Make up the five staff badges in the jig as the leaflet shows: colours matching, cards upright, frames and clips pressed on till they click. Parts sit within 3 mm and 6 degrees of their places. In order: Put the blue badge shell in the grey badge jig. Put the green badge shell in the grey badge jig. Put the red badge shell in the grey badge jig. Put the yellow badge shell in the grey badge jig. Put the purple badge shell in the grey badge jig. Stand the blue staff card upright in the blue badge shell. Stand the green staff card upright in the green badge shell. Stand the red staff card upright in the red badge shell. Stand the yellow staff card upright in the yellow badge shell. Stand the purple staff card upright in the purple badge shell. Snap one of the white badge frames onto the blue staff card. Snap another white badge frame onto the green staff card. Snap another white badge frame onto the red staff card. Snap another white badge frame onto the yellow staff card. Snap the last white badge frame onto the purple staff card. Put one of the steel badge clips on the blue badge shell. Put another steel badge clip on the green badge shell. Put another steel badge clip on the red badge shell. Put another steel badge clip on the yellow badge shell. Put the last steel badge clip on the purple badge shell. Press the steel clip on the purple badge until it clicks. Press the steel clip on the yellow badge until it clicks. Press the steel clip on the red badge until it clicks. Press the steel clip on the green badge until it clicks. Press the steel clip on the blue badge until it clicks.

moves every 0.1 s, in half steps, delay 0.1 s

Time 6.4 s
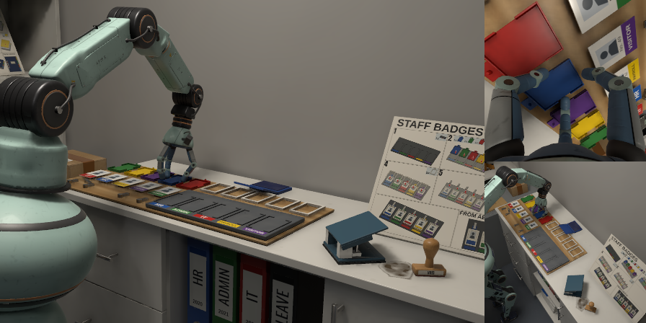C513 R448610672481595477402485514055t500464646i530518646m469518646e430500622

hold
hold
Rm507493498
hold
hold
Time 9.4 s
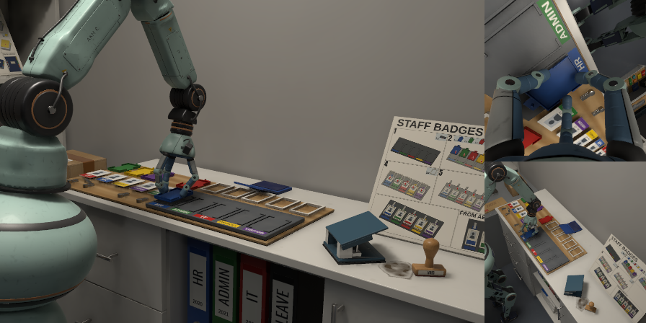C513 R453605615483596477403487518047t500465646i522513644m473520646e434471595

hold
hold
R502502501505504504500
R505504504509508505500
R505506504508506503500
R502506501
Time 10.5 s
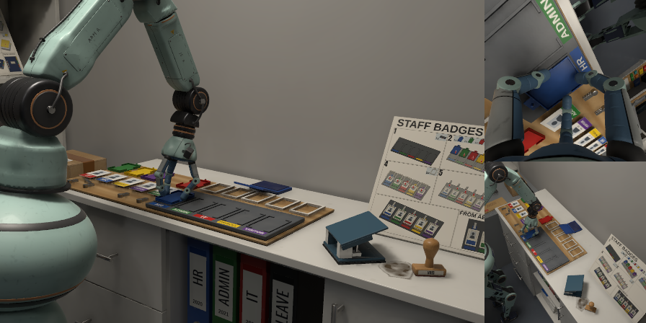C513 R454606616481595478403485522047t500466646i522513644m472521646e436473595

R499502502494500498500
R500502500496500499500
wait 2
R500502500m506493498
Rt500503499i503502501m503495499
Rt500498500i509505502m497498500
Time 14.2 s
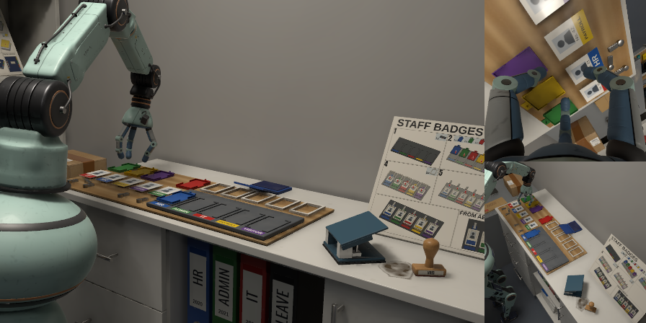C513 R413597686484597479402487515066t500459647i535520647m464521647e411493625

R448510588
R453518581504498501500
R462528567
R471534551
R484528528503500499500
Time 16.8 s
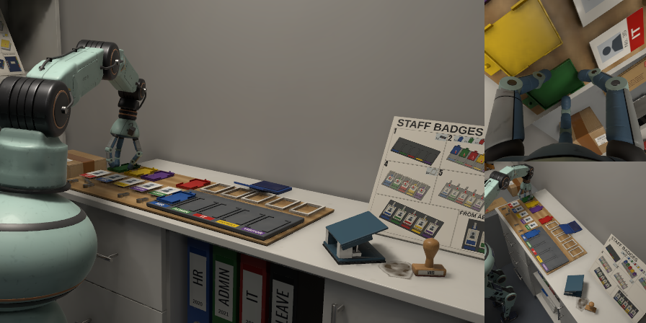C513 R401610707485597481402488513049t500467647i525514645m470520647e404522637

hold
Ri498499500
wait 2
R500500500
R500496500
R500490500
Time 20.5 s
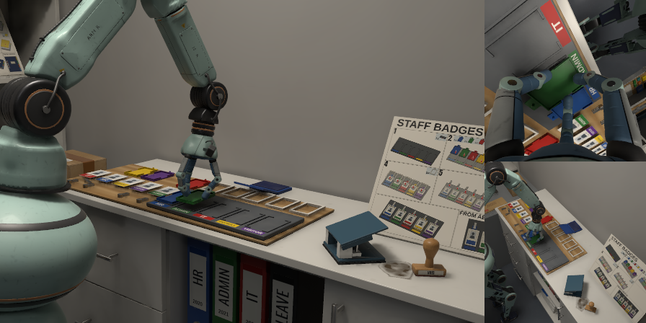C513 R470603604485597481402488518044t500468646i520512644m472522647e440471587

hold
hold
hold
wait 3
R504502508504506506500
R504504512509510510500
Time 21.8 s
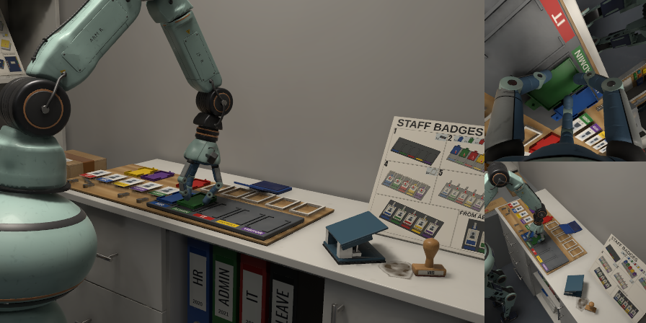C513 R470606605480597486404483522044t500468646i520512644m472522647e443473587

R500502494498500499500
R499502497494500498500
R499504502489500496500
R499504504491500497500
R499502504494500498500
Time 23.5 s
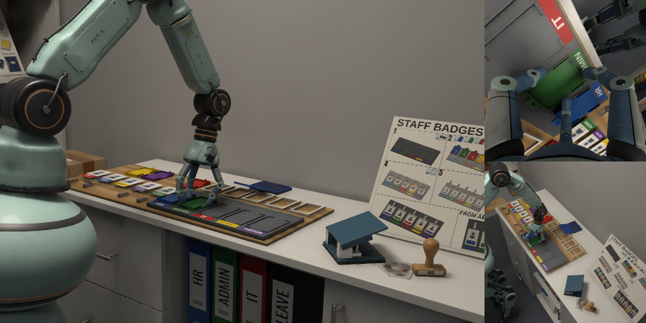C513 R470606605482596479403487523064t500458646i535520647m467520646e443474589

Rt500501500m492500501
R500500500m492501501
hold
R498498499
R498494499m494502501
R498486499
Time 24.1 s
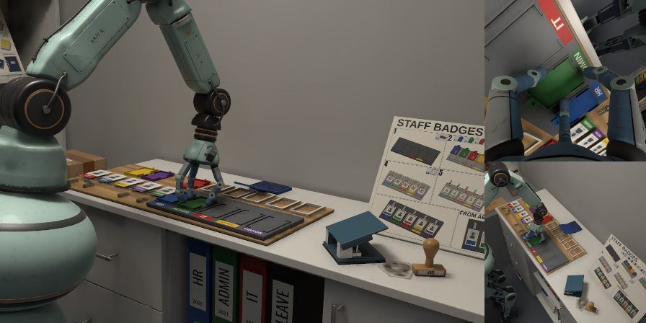C513 R470606605483596479403488523067t500459646i535520647m461520646e442473589

R499474497m502501500
R499466502m505500500
R497466527
R493470555499498502500
R489482581499496502500
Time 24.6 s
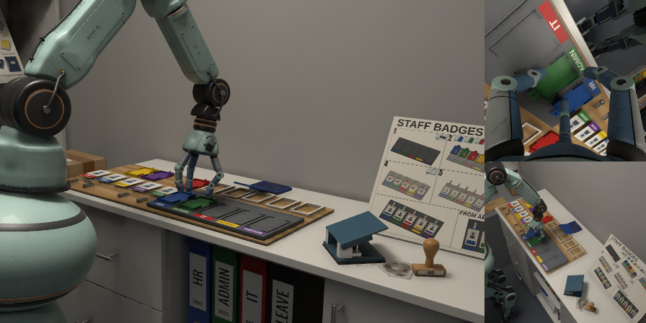C513 R469598609483596479403488523067t500459646i535520647m463521647e438470589

R488496595499496502500m501500500
R488500602501496503500
R488502602501496503500
R487502604501496503500
R486502601501496503500
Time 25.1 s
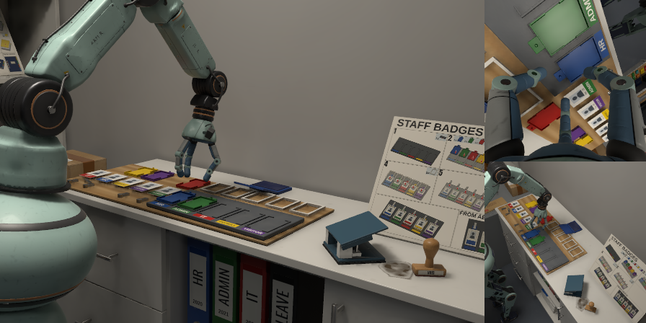C513 R466597635482596477403486519066t500459646i535520647m464521647e437479602

R485508597501496503500
R487516591502496501500
R491526575502496501500
R493532555
R496528530
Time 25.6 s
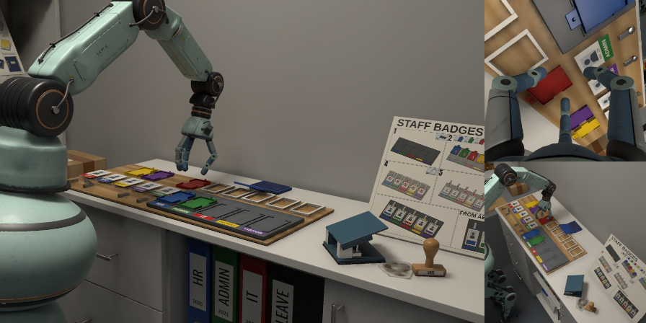C513 R463601659481595477402484515066t500459646i535520647m464521647e437493614

R499518508
R500508500
R501504498500500500500
hold
hold
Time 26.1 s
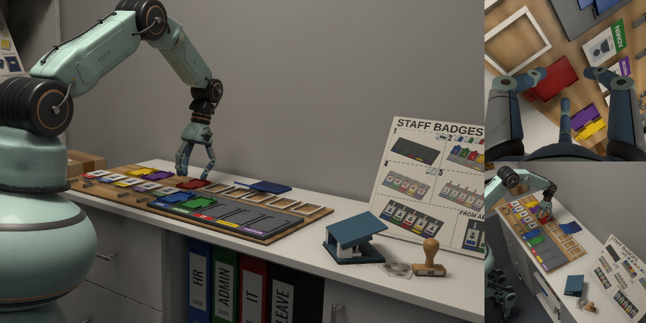C513 R463605661481595477402484515066t500459646i535520647m464521647e437495615

R500500500
hold
R500502500
R501510498
R499520497500498500500
R499522497
R500516500
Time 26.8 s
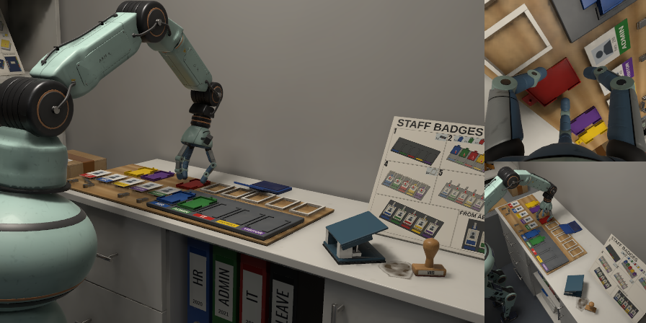C513 R462608661481595477402484514066t500459646i535520647m464521647e438497616

R500510500
R500506500
R500504500
hold
hold
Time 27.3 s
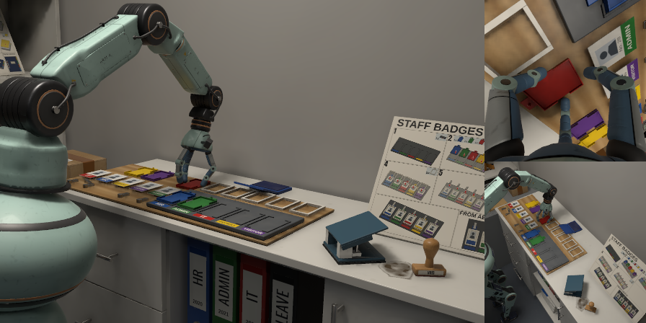C513 R463610661481595477402484514066t500459646i535520647m464521647e438498616

Rt500505501i495497500m505497500
Rt500501500i498499499m502499499
Rt500505499i493496498m507496498
Rt500506500i496498500m505497500
Rt500504500
Rt500499501i497499501m499500501
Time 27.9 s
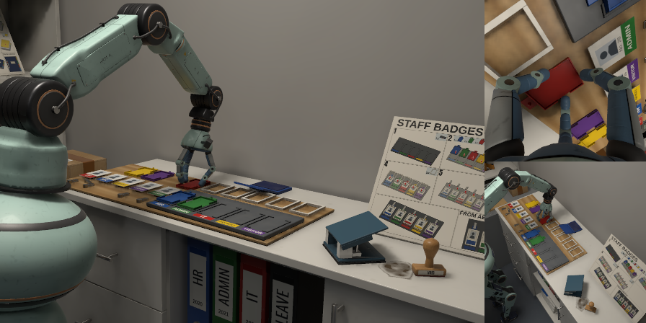C513 R463610661481595477402484514053t500465647i529517647m469518647e438498616

Rt500501500i500500501m501499500
Rt500505499i496498499m505496498
Rt500509498i492495497m510494497
Rt500510497i491494496m511493496
Ri494496498
hold
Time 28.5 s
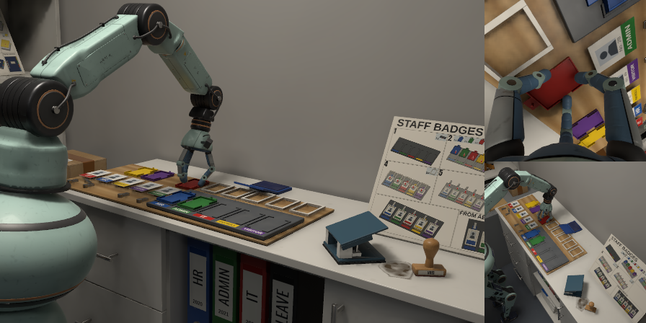C513 R463610661481595477402484514045t500467646i520511644m473522646e438498616

Rt500508498m508490497
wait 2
R500498500
R500496500
R500490500
R500484500
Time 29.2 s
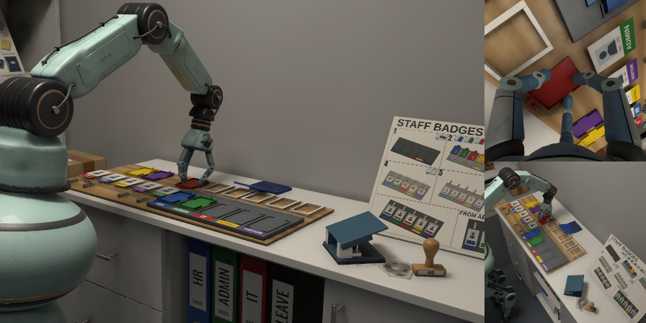C513 R463609661481595477402484514044t500466647i519511644m473521646e438497616

R498474499
R501466496
R509460474498502499500
R519460447
R527468423500504500500
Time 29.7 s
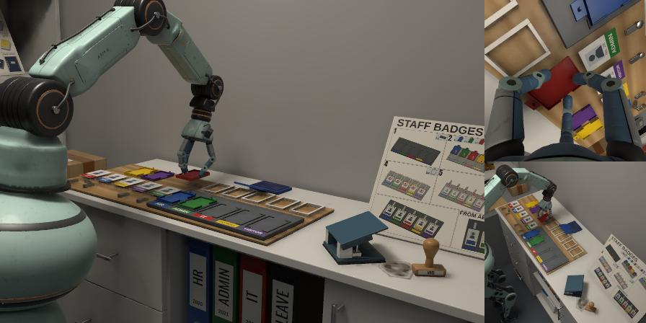C513 R464599655481595476402485515044t500466647i519511644m473521646e437489611

R532482408500504500500
R535492400498504499500
R535498400498504499500
R534500402
R534500402498504499500
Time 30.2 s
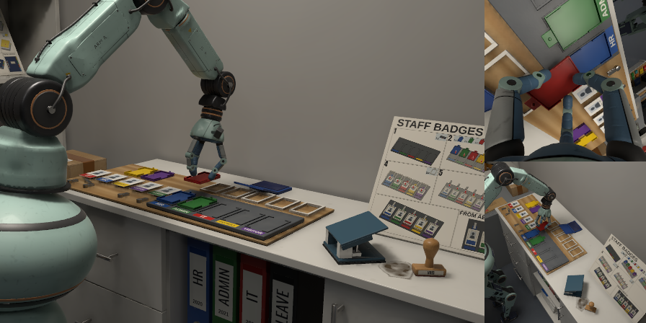C513 R474597629481595477403485519044t500466647i519511644m473521646e441478597

R535500400499504497500
R535500400499504497500
R533504406498504499500
R531510411498504499500
R525522428
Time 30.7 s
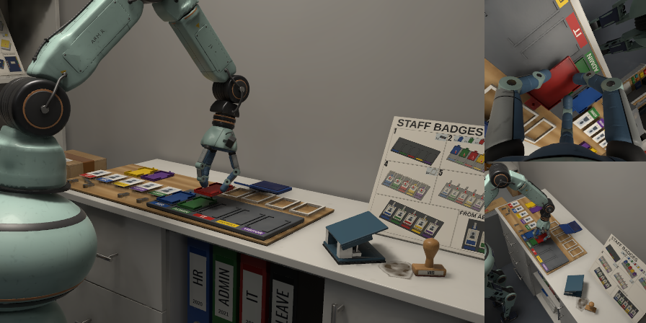C513 R483598602481596478404486523044t500466647i519511644m473521646e446473585

R519530445
R510526472
R503516492499502497500
R500510500
hold
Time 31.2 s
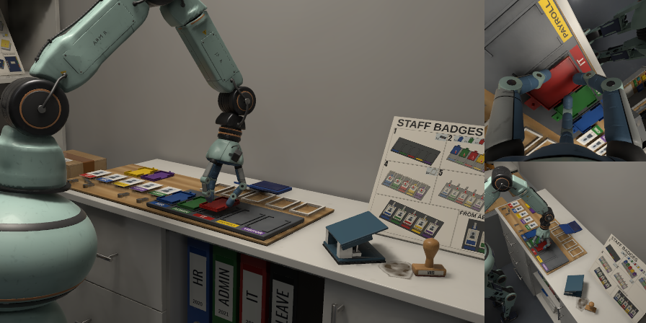C513 R485604595481596477404487524044t500466647i519511644m473521646e449476584

hold
hold
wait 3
R501504498508500503500
R499506496513500505500
R499508497511500504500
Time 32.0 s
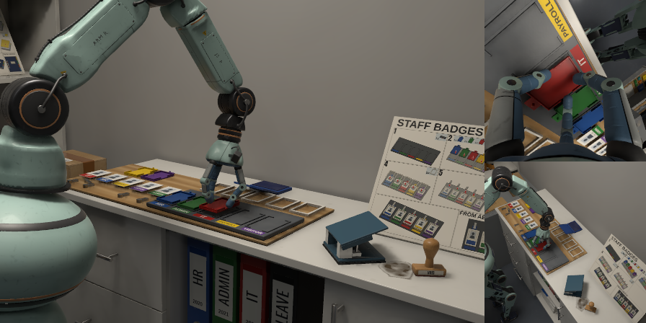C513 R485605595480596482404484523044t500466647i519511644m473521646e450475582

R501506498
R499504496
R500502494498500499500
R499504497494500498500
R499506502489500496500
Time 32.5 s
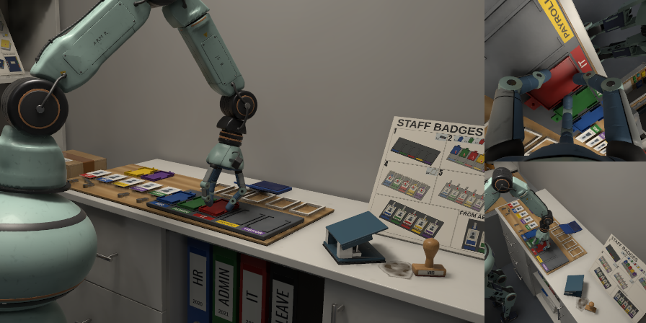C513 R485606594479596483404484523044t500466647i519511644m473521646e451476582

R499504504491500497500
R499502504494500498500
hold
hold
Rm508491497
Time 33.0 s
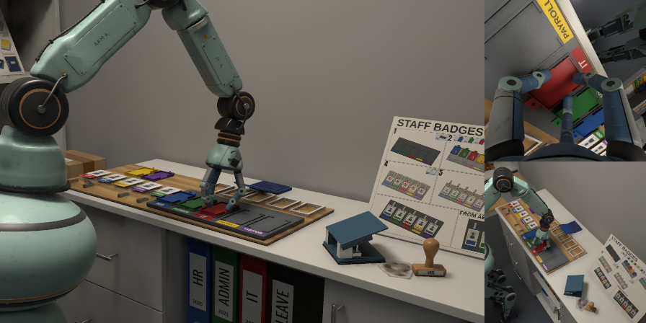C513 R485607594481596478404487524044t500466647i519511644m473521646e450477584

Rt500504498i504502501m504494498
Rt500498500i511506503m498498500
Rt500493500i515509503m493500500
Rt500493501m492501501
Rt500492501m491501501
Ri503502500m491500501
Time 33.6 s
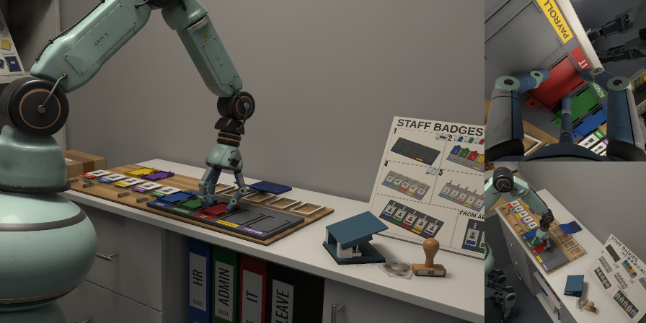C513 R485606594481596478404487524061t500459647i534519647m470521646e450477584

Rt500499500m490500501
Rm490500501
Rm490500501
R500500500498500499500t500501500
Rm491501501
R500498500m492501501
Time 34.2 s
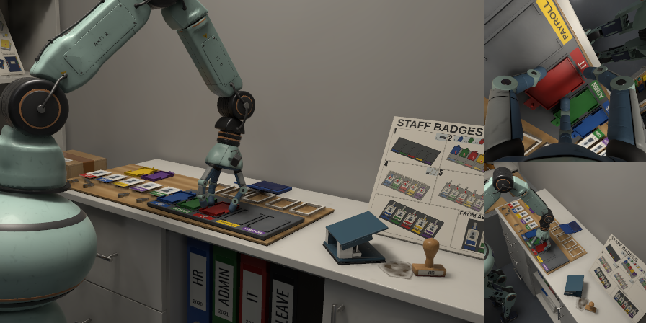C513 R485606594481596477404487524066t500458647i535520647m464520646e450477584

R500494500
R498488499m495501501
R498476499m504500500
R497466503m506500500
R484466522m506500500
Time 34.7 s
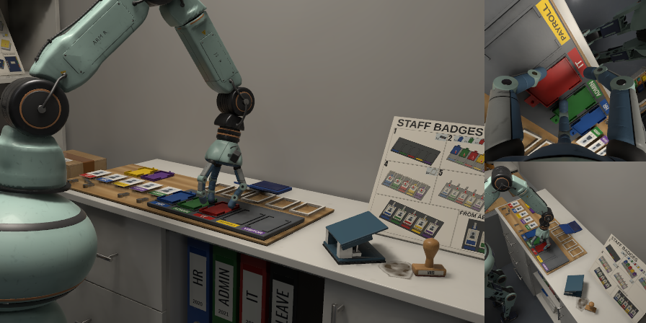C513 R485602594482596477404487524069t500459647i535520647m459521647e447473583

R469472546
R454484571499498502500
R442494586
R439500591501498503500
R438500593502496501500
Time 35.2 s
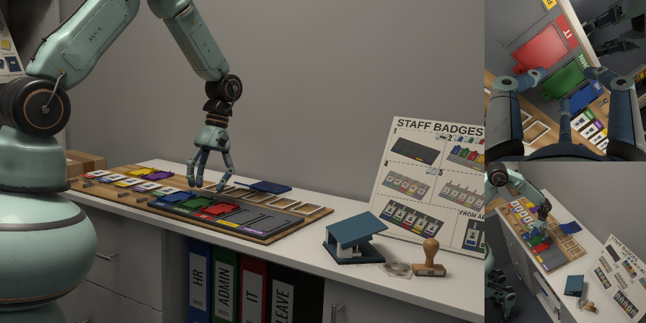C513 R472597613481595476403486522066t500459647i535520647m464521647e440472590

R439502591
R439500591502498501500
R439500591501498503500
R439500589501498503500
R439500591501498503500
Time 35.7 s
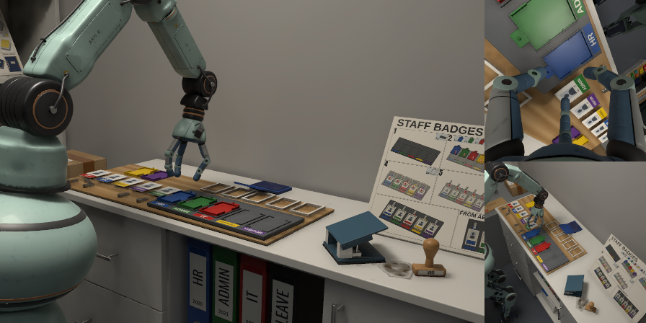C513 R456597636482595476403486520066t500459647i535520647m464521647e432476602

R439500591502498501500
R438500593502498501500
R439502591501498503500
R441502590501498503500
R441500590502498501500
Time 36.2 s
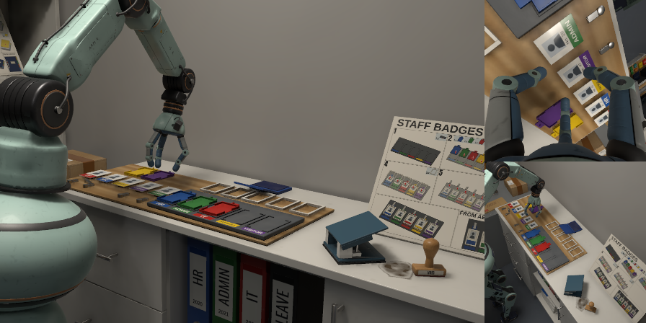C513 R440597661481595476403485517066t500459647i535520647m464521647e424484614

R439500591502496501500
R439502589
R442508586502498501500
R444518580
R453528566501498503500
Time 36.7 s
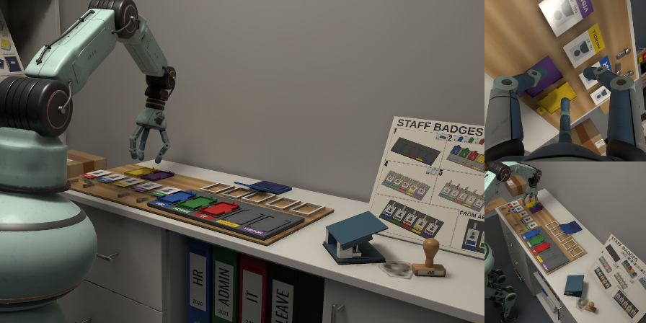C513 R423598685482595475402485515066t500459647i535520647m464521647e416500627

R468534550
R484528526502500501500
R495518507
R500508500
hold
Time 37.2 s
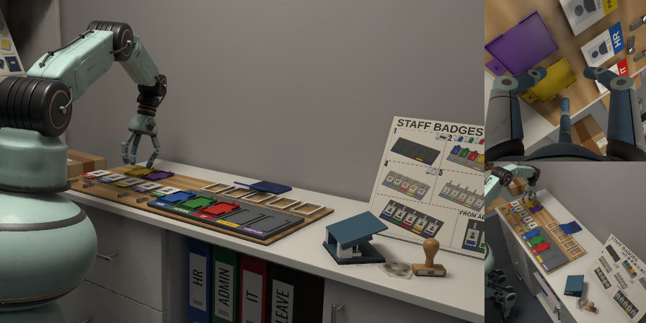C513 R417605694481595476402484514066t500459647i535520647m464521647e414509632

hold
hold
R500512500
R500522500
R500522500502502501500
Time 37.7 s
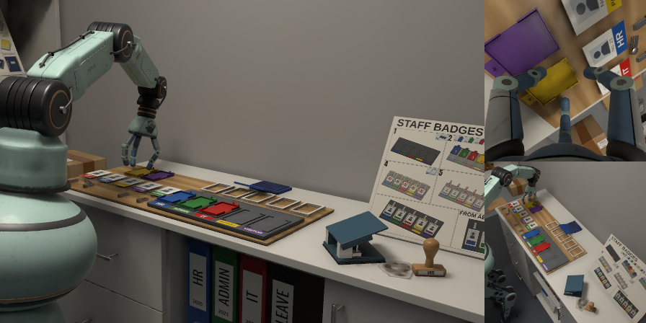C513 R417608694481595476402484514066t500459647i535520647m464521647e414510632

R500518500
R501510498
R502506501
R502504501
Rm500499499
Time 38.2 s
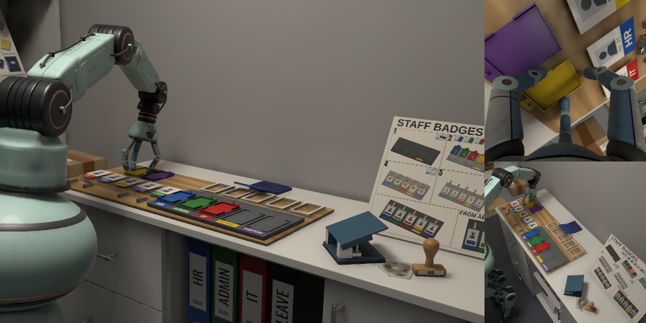C513 R417610694481595477402484514065t500460647i535520647m464521647e414511632

Rt500499500m500499499
hold
Rt500506500i495497500m505497500
Rt500501500i498499500m502499500
Rt500505499i494496499m506497499
Rt500509498i489494497m510494497
hold
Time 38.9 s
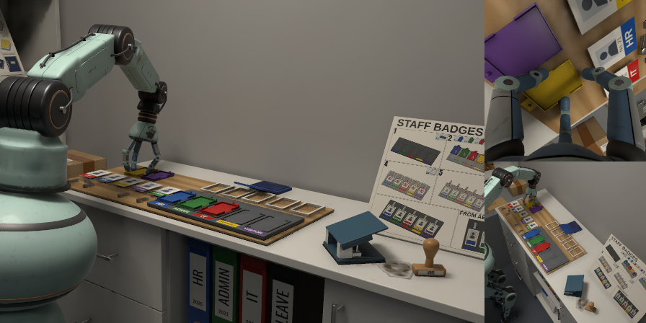C513 R417610694481595477402484514053t500465646i529516646m469519646e414511633

Rm508494498
hold
hold
R498500499
R500496500
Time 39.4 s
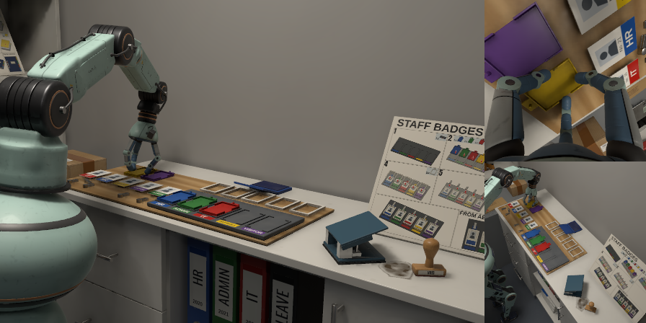C513 R417610694481595477402484515047t500466646i522513644m470520646e414511632

R500490500
R500484500
R500474500
R503466497
R516458478
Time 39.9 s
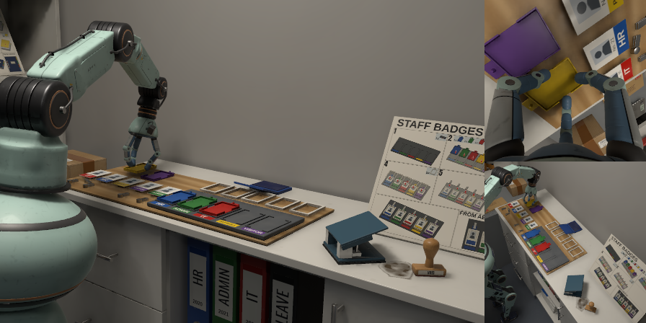C513 R418604694481595477402484514047t500465646i522513644m471520646e414508631

R532458456
R548468436498500499500
R557482421
R563492416
R563496418
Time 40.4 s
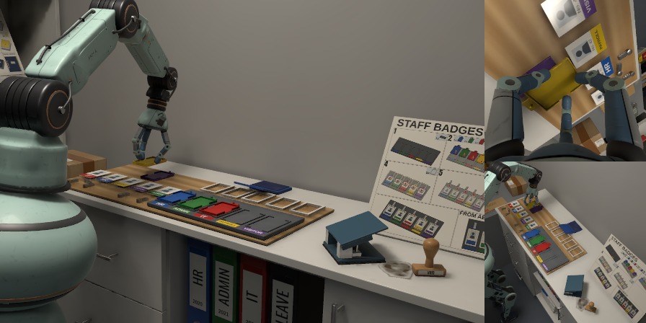C513 R432597674481595477402484515047t500465646i522513644m471520646e421491621

R564500414
R562500414
R561500416
R561500417
R564500414498502499500
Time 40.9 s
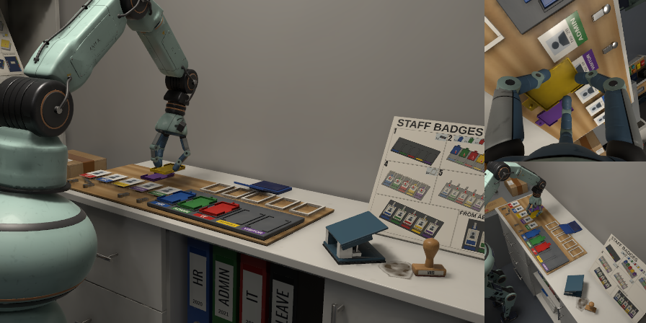C513 R447597653481595477402484515047t500465646i522513644m471520646e429481609

R564500414
R563500416
R561498417
R561500416
R563500416
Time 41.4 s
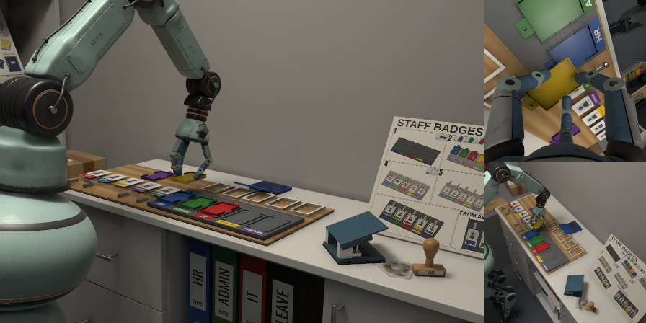C513 R465597629480595477403484516047t500465646i522513644m471520646e437476598

R563500416498500499500
R562500414
R564500414
R561500417
R563500416
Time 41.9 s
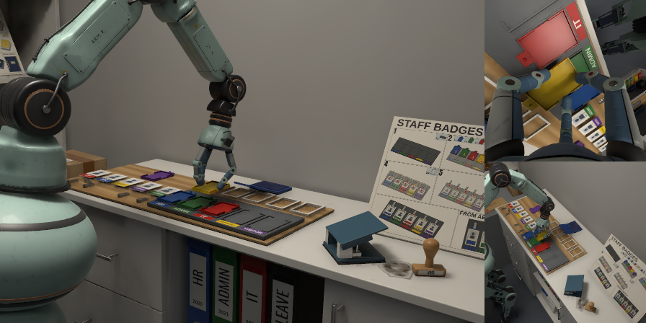C513 R482597606480595477403484516047t500465646i522513644m471520646e445474587

R563500416
R560502419498502499500
R554508424
R545522437
R535530455
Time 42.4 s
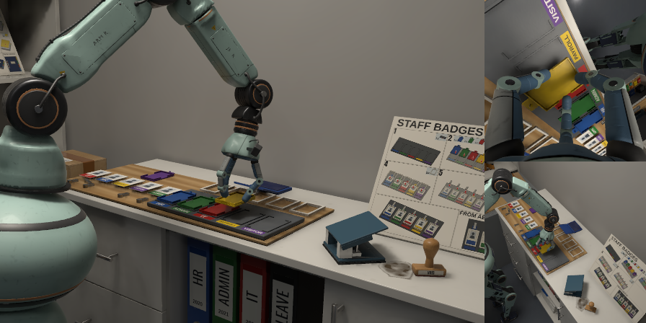C513 R497600585480595477403484517047t500465646i522513644m471520646e454477578

R517526476
R505518493
R500510500
hold
hold
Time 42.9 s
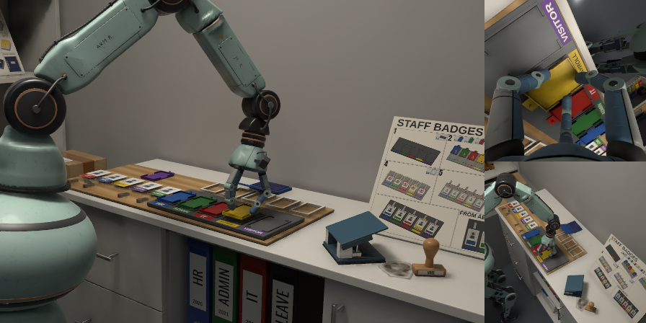C513 R499604582480595476403484517047t500465646i522513644m471520646e457480578

R500500500
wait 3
R499504502506506500500
R499508502513510500500
R500508500511508500500
R500506500
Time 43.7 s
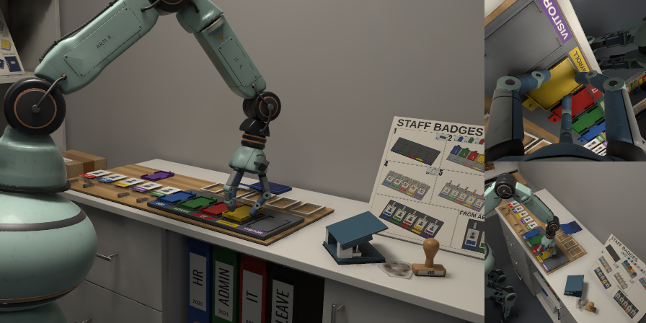C513 R499606582480596483404483521047t500465646i522513644m471520646e458479576

R501504498
R500502494
R499504496494500498500
R499504502489500496500
R501504504489500496500
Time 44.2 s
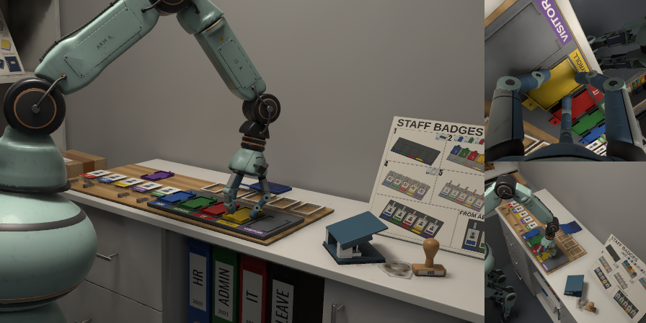C513 R499607582481596479403485522047t500465646i522513644m471520646e458480577

R501502504492500497500
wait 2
Ri501500500
Rt500503499i503502501m503495499
Rt500498500i509505502m497498500
Rt500494501i512507503m493500501
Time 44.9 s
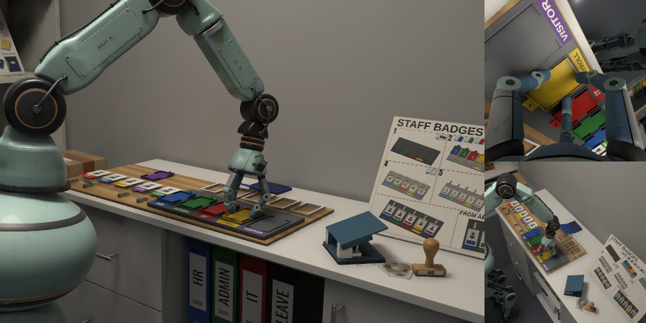C513 R499607582482595476403487522050t500465646i525515645m471520646e458481578

Rt500494501i510506502m492501501
Rt500494501m492501501
Rt500496500m492502501
Rt500499500m491502501
Ri501500500
Rt500501500m490502502
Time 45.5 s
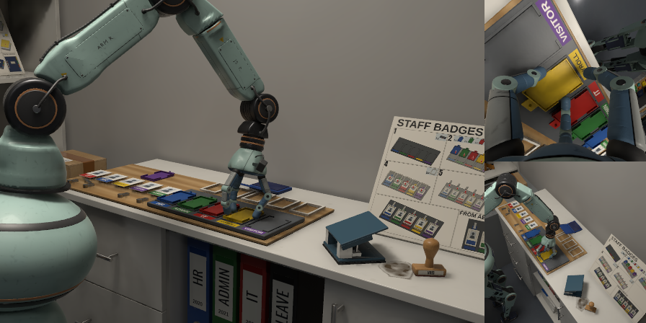C513 R499606582482595476403487522063t500459647i535520647m468519646e458480578

Rm490503502
R498500499m489503502
R498498499
R498494499m490503501
R498488499m491504501
R498476499m496502500
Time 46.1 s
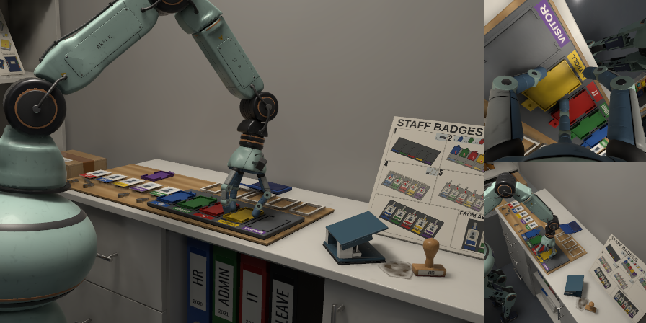C513 R499605582482595476403487522070t500459647i535520647m458522647e457479578

R497466503m504499500
R485466524m507498499
R468472548
R454482571499498502500
R444494586
